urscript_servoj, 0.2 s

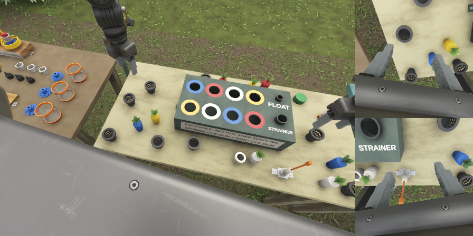R joints 108 47 -125 104 -66 7 128, 504 -374 222, 0 0 -100, 30 -95 0, 66. L joints 110 43 -126 101 -66 10 127, 524 359 236, 0 0 -100, -32 -95 0, 66. Torso joints 827. Base. Camera 113 21 719, 46 15 -87, 31 -95 0
servoj([1.8894, 0.8179, -2.1807, 1.8200, -1.1555, 0.1171, 2.2280]) # right
rq_move(101) # right
servoj([1.9186, 0.7439, -2.1993, 1.7564, -1.1482, 0.1802, 2.2159]) # left
rq_move(102) # left
set_torso([0.827])
set_base([0.000, 0.000, 0.0000])

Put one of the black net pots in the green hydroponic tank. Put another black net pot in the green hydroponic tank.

servoj([1.8658, 0.9486, -2.1959, 1.8439, -1.1555, 0.0616, 2.0349]) # right
servoj([1.8392, 0.7673, -2.1959, 1.7433, -1.1129, 0.1175, 2.1007]) # left
set_base([0.000, 0.000, 0.0004])
